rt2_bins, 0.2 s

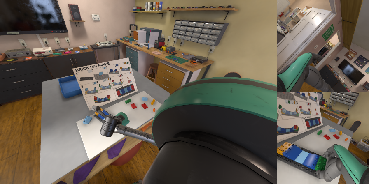R 381 -272 38, 36 3 -93, 7 -100 -1, 27, tips 14 17 124, 14 74 125, 6 45 63, -10 43 56, -22 42 51. L 281 449 426, 84 -54 -2, -53 -82 -22, 96, tips 15 12 123, 21 -106 124, 4 -106 125, -13 -107 122, -28 -104 102. Base. Head -51 36. Camera 77 -68 554, 48 -63 -62, -78 -63 4

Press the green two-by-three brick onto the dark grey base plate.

0 128 128 127 128 128 128 224 128 128 128 128 128 128 128 128 128 128 128 128 128 128 128 128 128 128 128 128 128 0 128 128 128 128 128 128 128 128 128 128 128 128 128 128 128 128 128 128 128 128
